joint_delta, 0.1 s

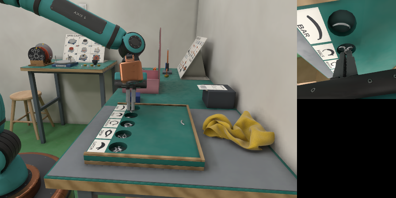R joints -32 -2 119 -30 70 110, 555 190 50, 19 -43 -88, 91 42 0, 3. Camera 870 -389 303, -37 87 -32, 92 40 1

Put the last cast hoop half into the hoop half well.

R498504512496480499502
